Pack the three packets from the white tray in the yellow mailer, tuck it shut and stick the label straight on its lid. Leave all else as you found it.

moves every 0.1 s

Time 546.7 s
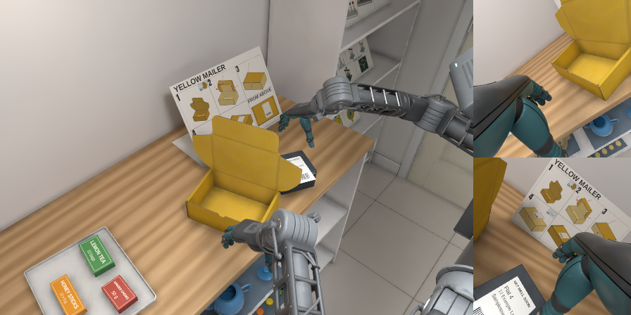C543 R542694483500600500427500569096t515488623i521606624m504606625r487607622e645676485 L505696376500600499573499431096t515512623i521394624m504394625r487393622e528655268

hold
R500499500 L500499500
R500496500e500496500 L500496500e500496500
R500492500e500491500 L500492500e500491500
R500488500e500487500 L500488500e500487500
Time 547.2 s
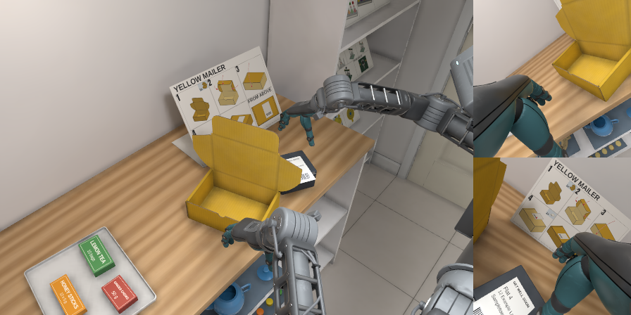C543 R542692483499600500427500569096t515488623i521606624m504606625r487607622e645674485 L505695376500600499573499431096t515512623i521394624m504394625r487393622e528653268

R500485500e500484500 L500484500e500484500
R500481500e500481500 L500481500e500481500
R500477500e499478500 L500477500e500478500
R500473500e499476500 L500474500e500476500
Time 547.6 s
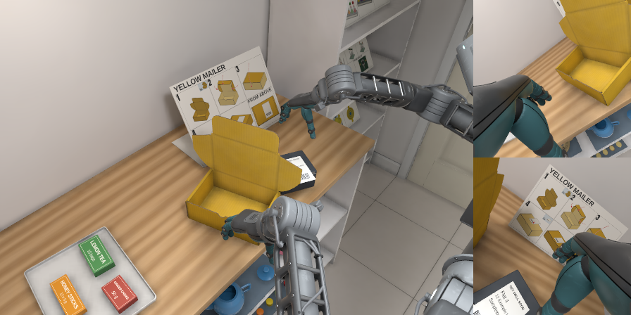C543 R542684483500600500427500569096t515488623i521606624m504606625r487607622e645666485 L506686376500600499573499431096t515512623i521394624m504394625r487393622e528645268

R500473500e499476500 L500474500e500475500
R500476500e500476500 L500476500e500476500
R500478500e500477500 L500477500e500477500
R500478500e500478500 L500477500e500478500
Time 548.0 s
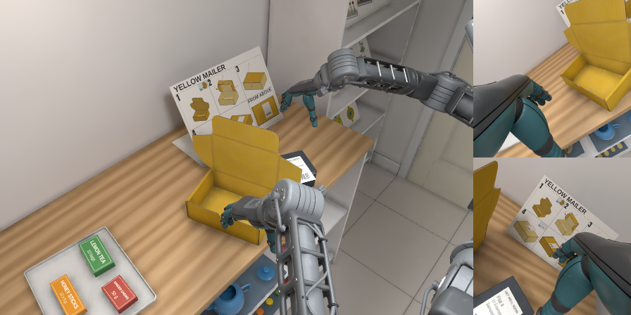C543 R542673483499600500427500569096t515488623i521606624m504606625r487607622e645656485 L506675376500600499573499431096t515512623i521394624m504394625r487393622e529634268

R500478500e500479500 L500478500e500478500
R500478500e500478500 L500478500e500478500
R500478500e500478500 L500478500e500478500
R500479500e500478500 L500479500e500479500
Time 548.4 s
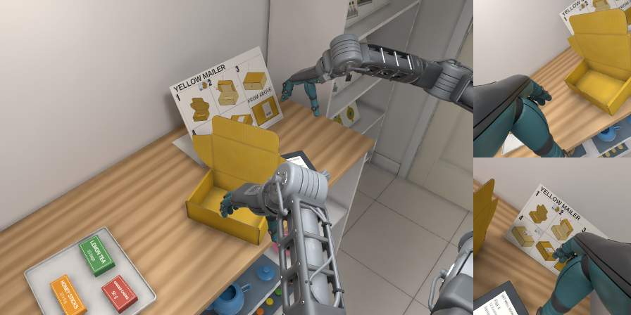C543 R542663483499600500427500569096t515488623i521606624m504606625r487607622e645646485 L506666376500600499573499431096t515512623i521394624m504394625r487393622e529625268

R500479500e500479500 L500479500e500479500
R500479500e500479500 L500479500e500479500
R500480500e500479500 L499480500e500479500
R500479500e500479500 L500479500e500479500
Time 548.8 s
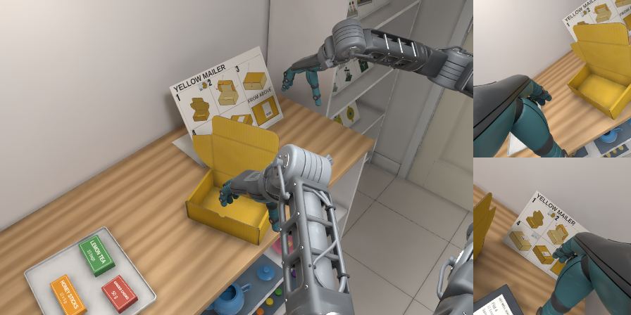C543 R542654483500600500427500569096t515488623i521606624m504606625r487607622e645637485 L505657376500600499573499431096t515512623i521394624m504394625r487393622e529616268

R500479500e500479500 L500479500e500479500
R500478500e500479500 L500478500e500479500
R500479500e500479500 L500480500e500479500
R500479500e500479500 L500479500e500479500
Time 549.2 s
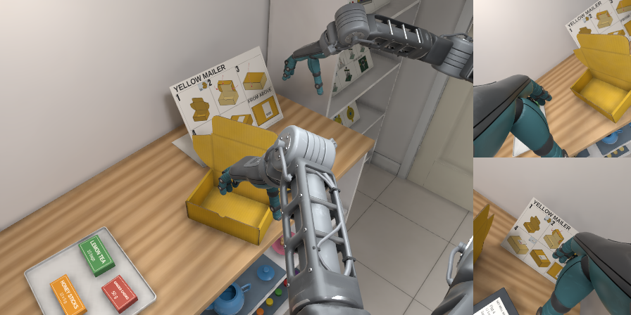C543 R542645483499600500427500569096t515488623i521606624m504606625r487607622e645628485 L505648376500600499573499431096t515512623i521394624m504394625r487393622e529607268

R500480500e500480500 L500480500e500479500
R500480500e500480500 L500480500e500479500
R500480500e500479500 L500480500e500479500
R500478500e500478500 L500478500e500479500
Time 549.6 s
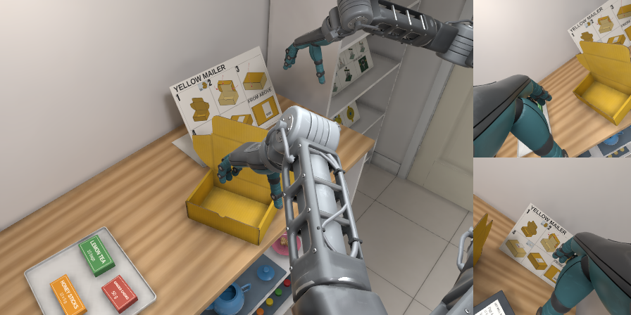C543 R542636483500600500427500569096t515488623i521606624m504606625r487607622e645619485 L505639376500600499573499431096t515512623i521394624m504394625r487393622e529597268

R500479500e500479500 L500479500e500479500
R500479500e500479500 L500479500e500479500
R500480500e500479500 L500480500e500480500
R500480500e500480500 L500480500e500480500
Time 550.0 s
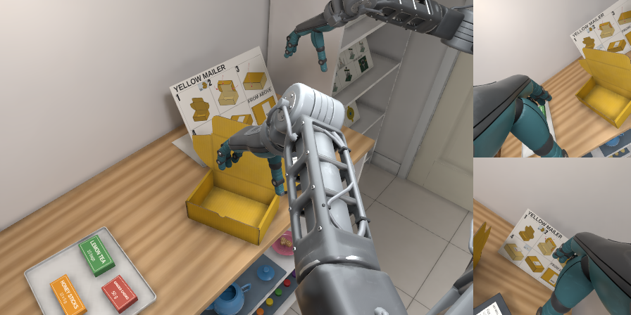C543 R542627483499600500427500569096t515488623i521606624m504606625r487607622e645610485 L505630376500600499573499431096t515512623i521394624m504394625r487393622e529589268

R500481500e500481500 L500480500e500480500
R500480500e500480500 L500480500e500480500
R500481500e500481500 L500482500e500481500
R500485500e501483500 L500485500e499483500
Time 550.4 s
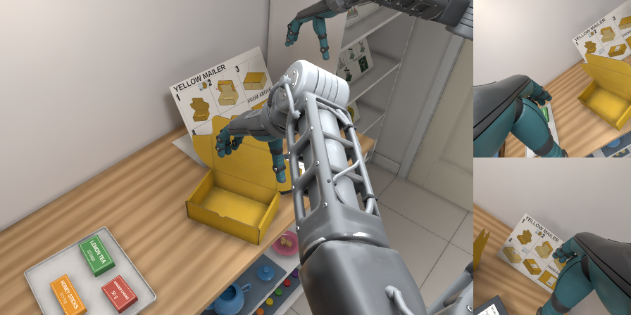C543 R542619483499600500427500569096t515488623i521606624m504606625r487607622e645601485 L505621376500600499573499431096t515512623i521394624m504394625r487393622e529580268

R500489500e501486500 L500489500e499487500
R500493500e501491500 L500493500e500492500
hold
hold
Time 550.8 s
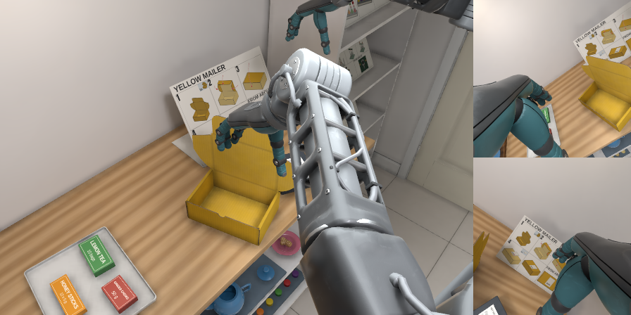C543 R542616483500600500427500569096t515488623i521606624m504606625r487607622e645598485 L505618376500600499573499431096t515512623i521394624m504394625r487393622e528576268

hold
hold
hold
B503500500
B511500500
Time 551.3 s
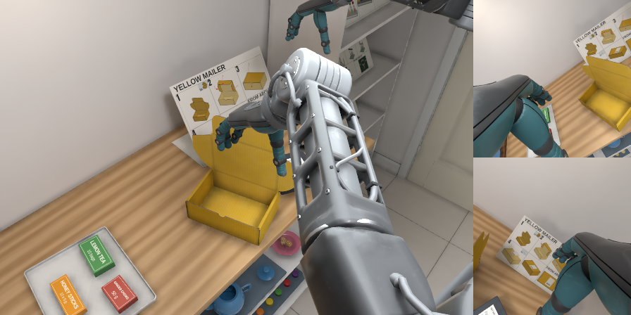C543 R542616483500600500427500569096t515488623i521606624m504606625r487607622e645598485 L505618376500600499573499431096t515512623i521394624m504394625r487393622e528576268

B522500500
B534500500
B545501500
B554501500
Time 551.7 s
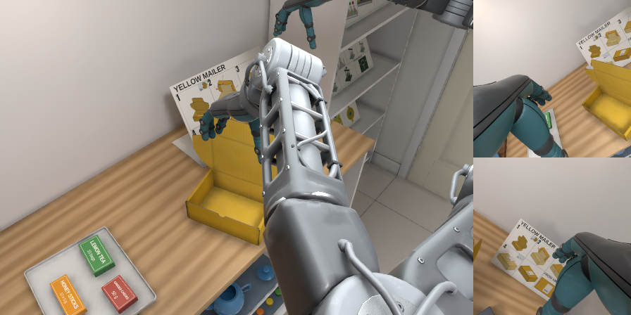C543 R533616492500600500427500569096t515488623i521606624m504606625r487607622e635598494 L496618385500600499573499431096t515512623i521394624m504394625r487393622e518576277

B560500501
B564500501
B566501500
B565501500
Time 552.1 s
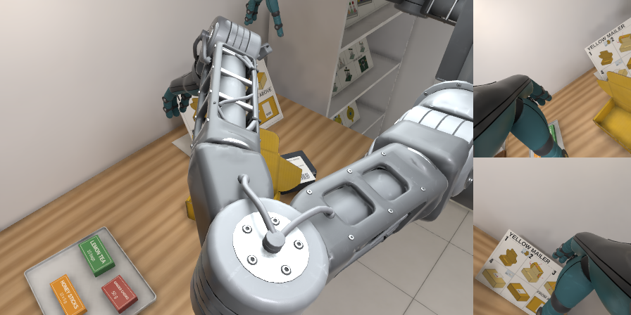C543 R512615510499600500427500569096t515488623i521606624m504606625r487607622e615598513 L476618403500600499573499432096t515512623i521394624m504394625r487393622e499576295

B562500500
B557500501
B551500501
B542500500
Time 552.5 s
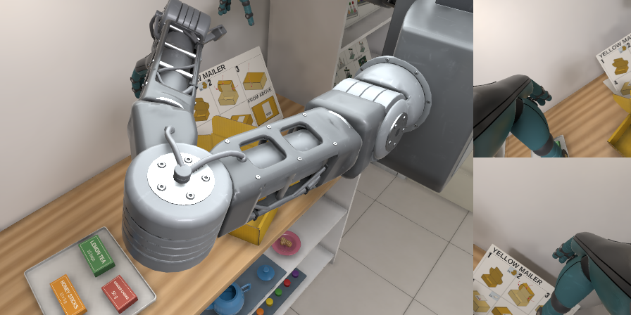C543 R496615526499600500427500569096t515488623i521606624m504606625r487607622e597598530 L459618418500600499573499432096t515512623i521394624m504394625r487393622e481576312

B531500500
B519500500
B508500500
hold
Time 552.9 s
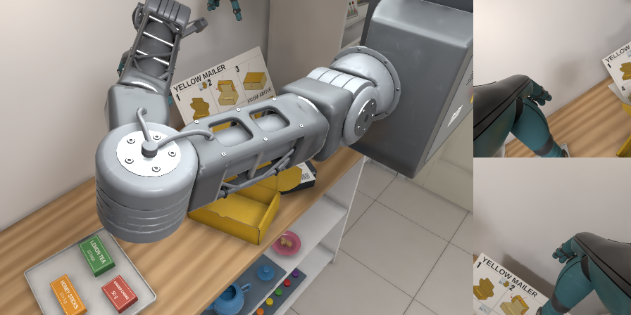C543 R487615534499600500427500569096t515488623i521606624m504606625r487607622e590598537 L450618427500600499573499432096t515512623i521394624m504394625r487393622e474576319

hold
hold
hold
hold
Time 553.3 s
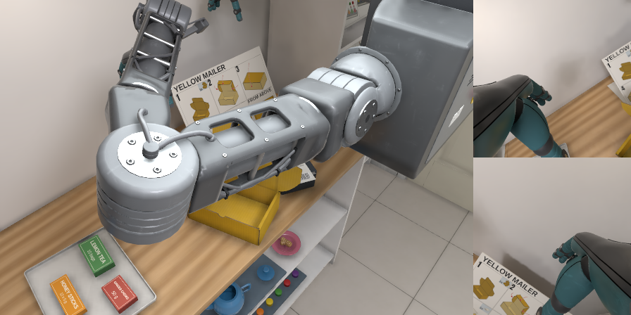C543 R487615534499600500427500569096t515488623i521606624m504606625r487607622e590598536 L451618426500600499573499432096t515512623i521394624m504394625r487393622e474576318

L498506496503504497500t500489501i500511501m500512500r500512500
L496512492506508495500e503582492
L495521490508510492500t500487501i500513500m500512500r500511500e511594497
L492531489508509490500t500488500i500511500m500512500r500512500e521584500
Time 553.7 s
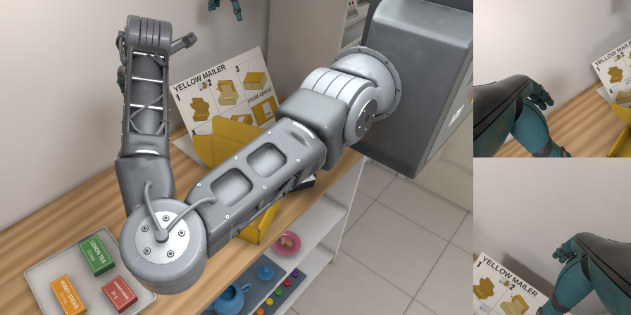C543 R487615534500600500427500569096t515488623i521606624m504606625r487607622e590598536 L449623424507599507566500425079t515500624i521407625m504406625r488405622e476603317

L491542490507508489500t500488500i500512500m500512500r500512500
L491549495505505490500t500489500i500511500m500512500r500512500
L491552499503501491500t500492500i500504500m500502500r500506500
L493552503502497492500t500499500i500503500m500503500
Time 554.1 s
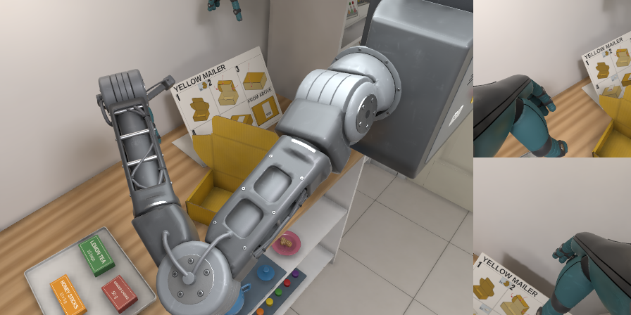C543 R487615534499600500427500569096t515488623i521606624m504606625r487607622e590597536 L446646422525596514560496420051t515486625i521420625m504419625r488420622e485624317

L496552506501495493500t500499500i500503500r500502500
L498551509500494494500t501485498i500511499m500507499
L500551512499493495500t500496500i500502500m500501500r500501500
L503551514500492496500t500502500i500497500
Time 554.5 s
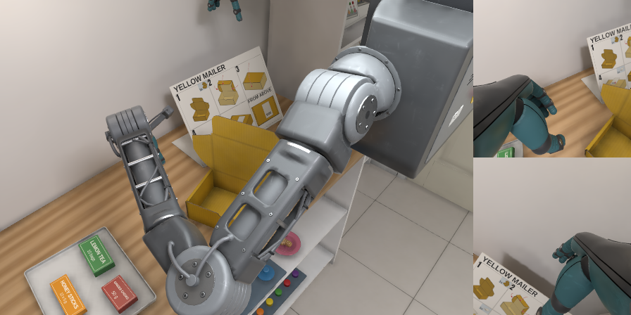C543 R487615534500600500427500569096t515488623i521606624m504606625r487607622e590597536 L446668426532593517567490426040t515479624i521426625m504423625r488421622e488631320

L506550515501492497500m500498500
L509548517502491498500
L513546518503491499500
L518545520505492500500
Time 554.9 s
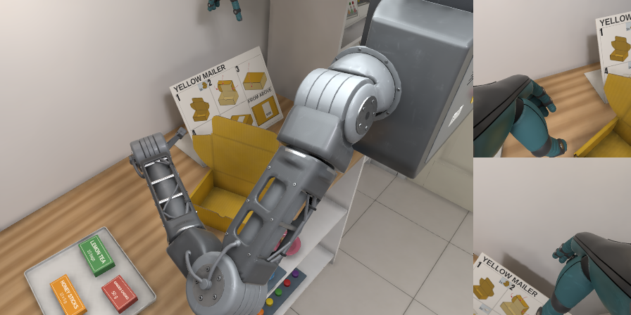C543 R487615534500600500427500569096t515488623i521606624m504606625r487607622e590597536 L450688434532592524575490435048t515484624i521422625m504421625r488421622e493642325

L521542521506493500500
L524538521507493500500
L525532520509495501500
L525526517509496502500
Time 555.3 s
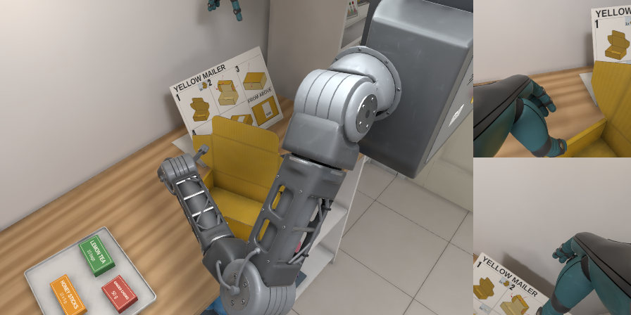C543 R487615534500600500427500569096t515488623i521606624m504606625r487607622e590597536 L461704443529588537580498440048t515484624i521422625m504421625r488421622e506653330

L519518513507498501500
L509508507
L501501501
hold
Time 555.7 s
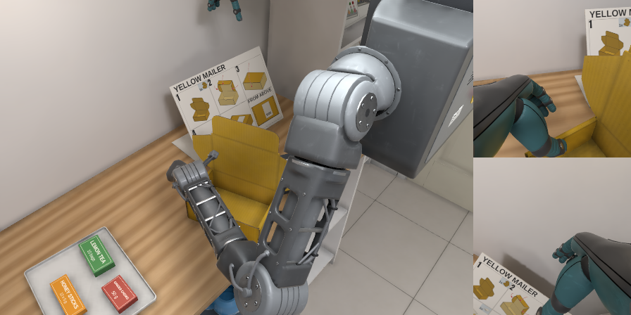C543 R487615534499600500427500569096t515488623i521606624m504606625r487607622e590597536 L464707446528587541581501441048t515484624i521422625m504421625r488421622e511656331

hold
hold
L501516502500499500500t500495500i500505500m500504500r500505500
L503530505500498500500t500494500
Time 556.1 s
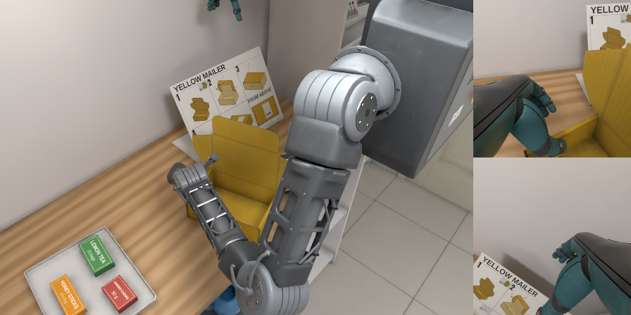C543 R487615534499600500427500569096t515488623i521606624m504606625r487607622e590597536 L465711447528587541582501442043t515482624i521425625m504423625r488424622e512657332

L505532507i500505500m500504500r500505500
L503524505t500496500i500505500m500504500r500505500
L501514502t500496500i500505500m500504500r500505500
Lt500496500i500505500m500504500r500505500
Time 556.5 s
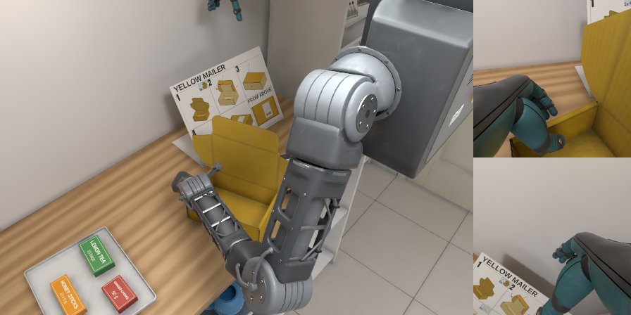C543 R487615534500600500427500569096t515488623i521606624m504606625r487607622e590597536 L466720448528587542582501443032t515476624i521431625m504429625r488430622e514660336

Lt500496500i500505500m500504500r500505500
Lt500496500i500505500m500504500r500505500
Lt500496500i500505500m500504500r500505500
Lt500496500i500505500m500504500r500505500
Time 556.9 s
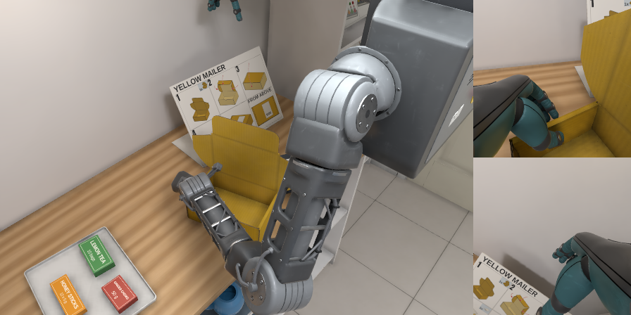C543 R487615534499600500427500569096t515488623i521606624m504606625r487607622e590597536 L466720448528587542582501443021t516472624i521437625m504434625r488437622e514660336

Lt499495500i500505500m500504500r500505500
Lt499496500i500505500m500504500r500506500
Lt500495500i500505500m500504500r500506500
Lt500495500i500505500m500504500r500506500
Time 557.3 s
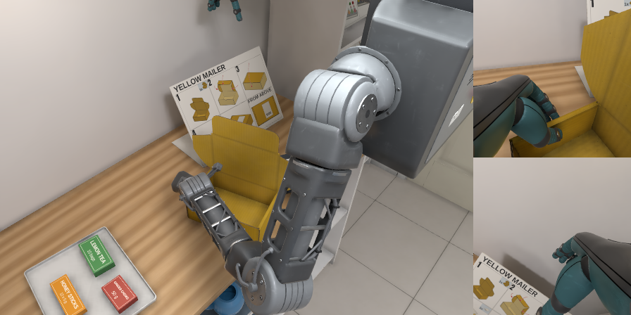C543 R487615534499600500427500569096t515488623i521606624m504606625r487607622e590597536 L466720448528587542582501443011t515467625i521443626m504439625r488444622e514660336

Lt500499500i500506500m500504500r500506500
Li500501499m500505500
Lt500500499i500500499m500505500
Lm500505500
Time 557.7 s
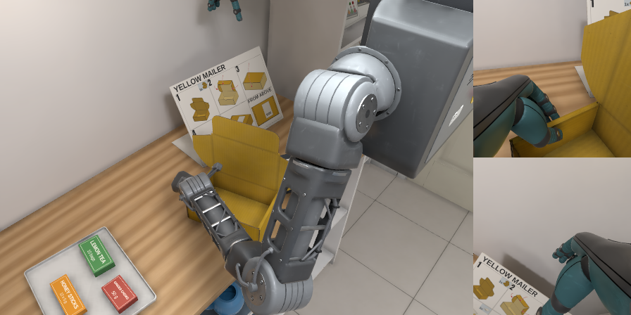C543 R487615534500600500427500569096t515488623i521606624m504606625r487607622e590597536 L466720448528587542582501443009t515468625i521443626m504445625r488448622e514660336

Lm500505500
Lt500494499i500503499m500501500r500501500
Lt502482495i499510497m500503498
Lt503471489i499515494m500506496
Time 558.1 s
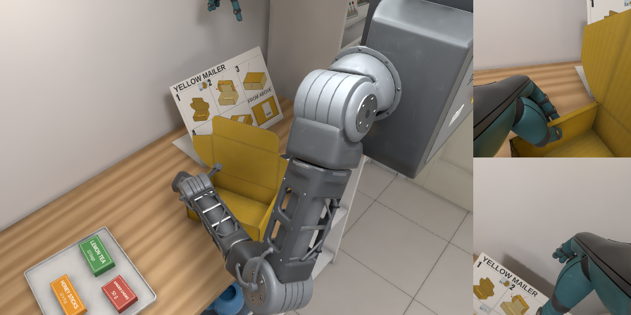C543 R487615534500600500427500569096t515488623i521606624m504606625r487607622e590597536 L466720448528587542582501443005t515465624i521444625m504446625r487449622e514660336

L499500499500499500500t503469486i499517492m501508495r501505498
L495500492500494500500i499518492m501509495r501507497
L492500483500488500500
L490500476500484500500t502470486
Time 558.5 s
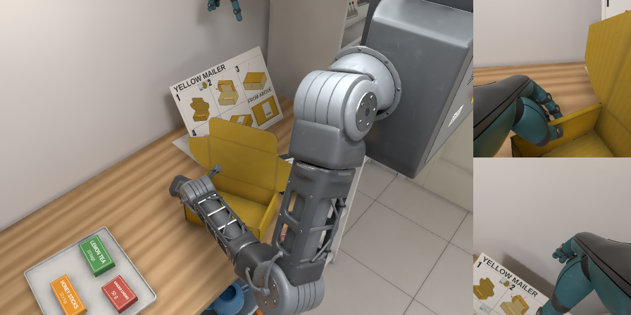C543 R487615534499600500427500569096t515488623i521606624m504606625r487607622e590597536 L463720444523587545588501453004t517466624i527446625m505448624r487450622e520661336

L489501474500482500500t501468486m500508497
L489501473500481500500
L491501472500481500500
L492500472500481500500e540504509
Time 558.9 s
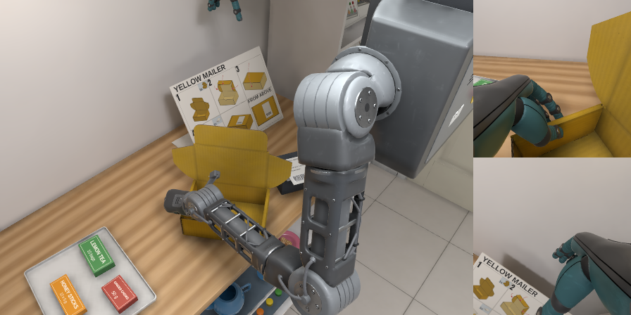C543 R487615534499600500427500569096t515488623i521606624m504606625r487607622e590597536 L458720432510586549598501479004t517466625i527447625m504448625r487449622e536663337

L493500472500480500500e533501506
L495501473500480500500i493517492m500507496r501507497e526498502
L497500474500481501500e522497501
L498500478500483500500e520498503
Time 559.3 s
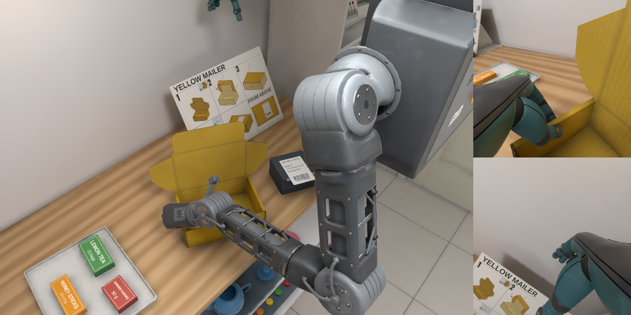C543 R487615534499600500427500569096t515488623i521606624m504606625r487607622e590597536 L456720421495586550600502507003t516465624i516445625m504448624r487453621e548662338

L499501482500486500500i503516493r501503498e516499504
L499501490499491500500e509499503
L500501496e503500501
Lt500469486i503518493
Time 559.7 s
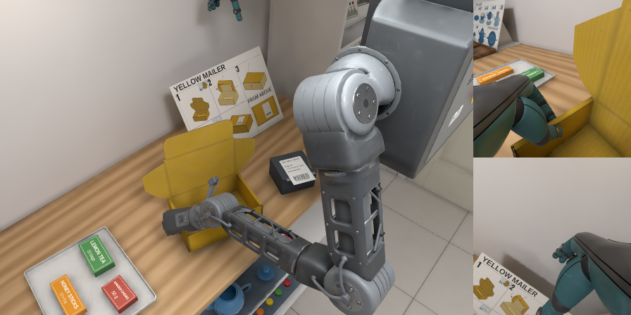C543 R487615534499600500427500569096t515488623i521606624m504606625r487607622e590597536 L455720417489587549598502518003t517465624i516445625m504448624r488452621e552662339

hold
Lt500476490i503515494m501505497r500502499
L500500500t500492497i501505498m500502499r500501500
Lt500501500i500499500m500499500r500499500e495498494
Lt500503500i499497500m500497500r500497500
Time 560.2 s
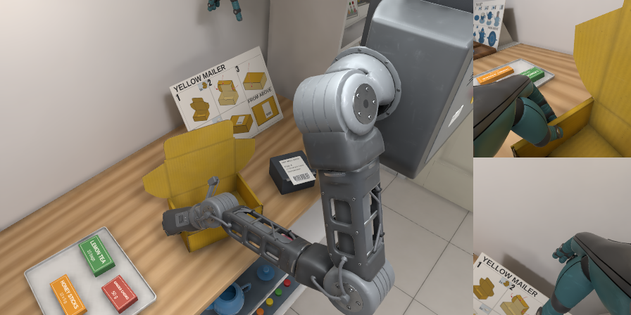C543 R487615534500600500427500569096t515488623i521606624m504606625r487607622e590597536 L455720417490587549598502518005t517466625i517444625m503448624r488452621e551662338

Lt500504500i498495500m500495500r500496499
Lt499515500i500484500m500484501r500481501
Lt499516500i501483500m500480501r500476501
Lt499511500i504486500m500486500r500482501
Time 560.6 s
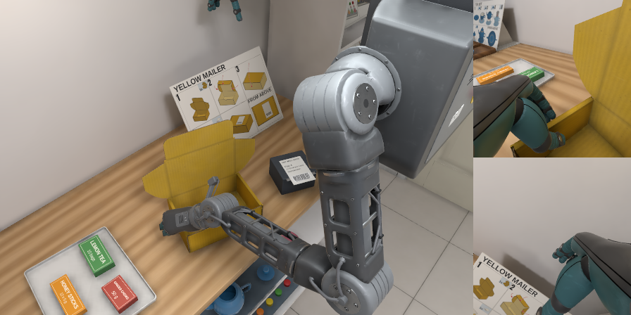C543 R487615534499600500427500569096t515488623i521606624m504606625r487607622e590597536 L455720417490587549598502518033t516479625i516430625m503432625r487434622e551662338

Lm501492500r500489500
Lt499500500i503498500
hold
Lm500499500
hold
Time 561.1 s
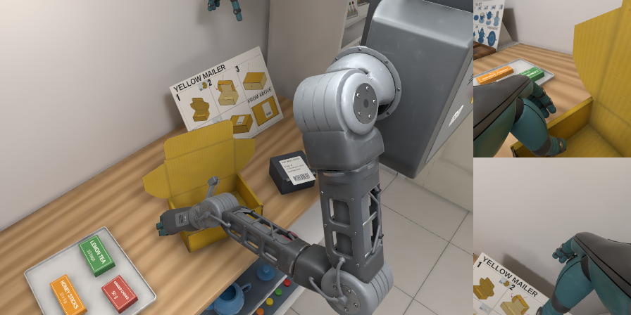C543 R487615534500600500427500569096t515488623i521606624m504606625r487607622e590597536 L455720417490587549598502518044t515483625i520424625m504424625r487424622e551662338

L500499500e497499496
L500497499e494497491
L501490497e492495486
L502483495e495494485
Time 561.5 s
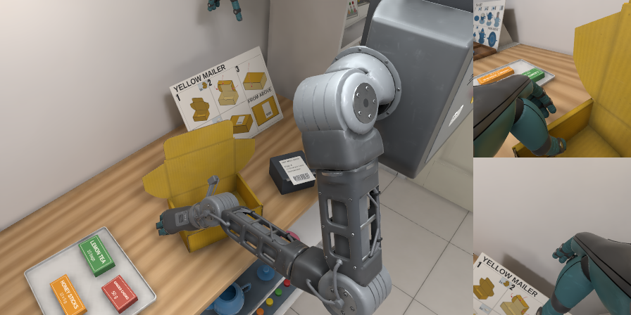C543 R487615534499600500427500569096t515488623i521606624m504606625r487607622e590597536 L455718417490587549598502518044t515483625i520424625m504424625r487424622e549660334

L502476492500499501500e502493487
L502472489499498503500e507492490
L499476485496494506500e509494494
L496484483493489509500e508497498
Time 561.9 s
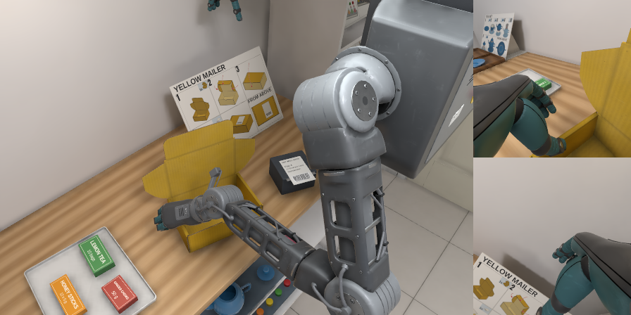C543 R487615534499600500427500569096t515488623i521606624m504606625r487607622e590597536 L455707412484587546597507522044t515483625i520424625m504424625r487424622e551657330

L491490485491486510500e500501502
L484492487491485508500e494507510
L474494491491485505500e483514519
L466498495490485501500e474520529
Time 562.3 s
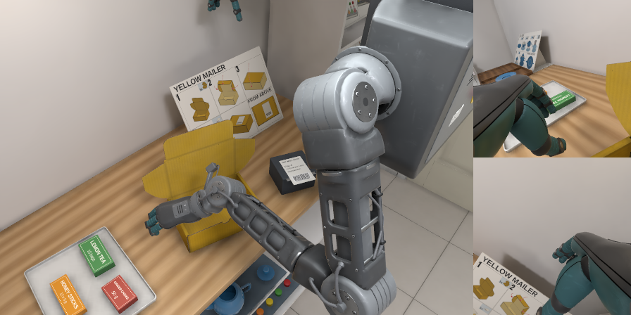C543 R487616534500600500427500569096t515488623i521606624m504606625r487607622e590598536 L448704405465589529589522540044t515483625i520424625m504424625r487423622e548660334

L456501498490485496500e463521538
L449504500491486491500
L445505498492489487500
L444506495494492484500
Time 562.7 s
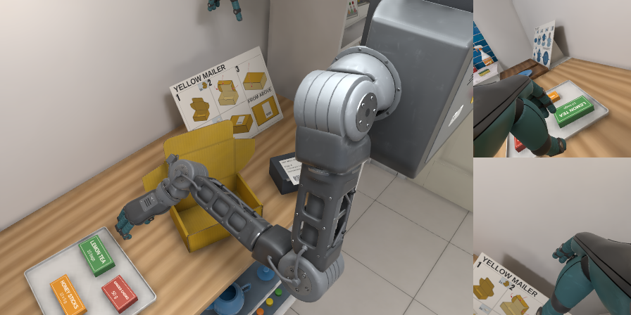C543 R487615534499600500427500569096t515488623i521606624m504606625r487607622e590597536 L430705404469595511582520553044t515483625i520424625m504424625r487423622e529668351

L446506489495494484500
L450505485495495484500
L457504483496497486500e452488516
L465503483497498489500
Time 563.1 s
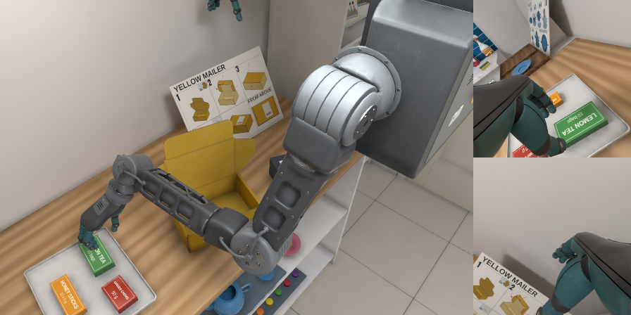C543 R487615534499600500427499569096t515488623i521606624m504606625r487607622e590598536 L407708398495600502580503560044t515483625i520424625m504424625r487423622e507665362

L481502488498499494500
hold
hold
L500500500
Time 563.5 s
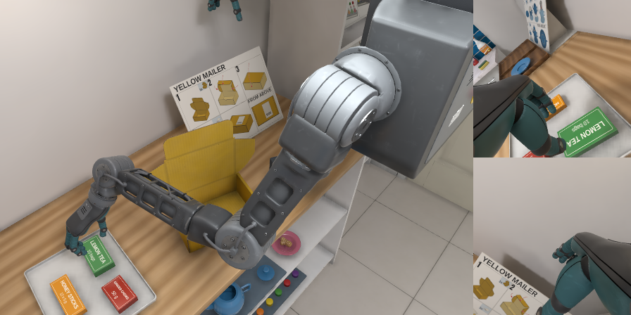C543 R487615534500600500427500569096t515488623i521606624m504606625r487607622e590598536 L402708394500600500580500561044t515483625i520424625m504424625r487423622e501663363

L499501501t500505500i501494500m500495500r500494500
L497506503t500517500i501483500m500483500r500483500
L495511505r500484500
L494513506i500490500
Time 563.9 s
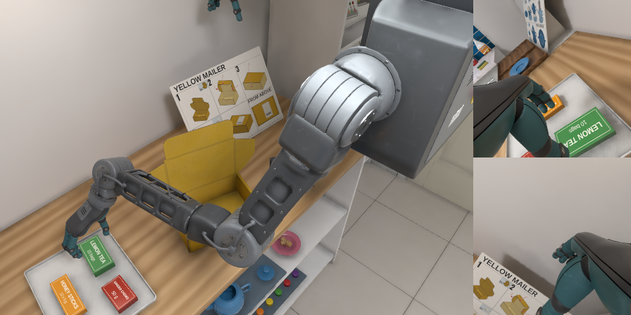C543 R487615534500600500427500569096t515488623i521606624m504606625r487607622e590598536 L401711395500600500580500561071t515496625i521410626m504410626r487409622e500663365

L493513506
L494513506
L495514505
L496515504
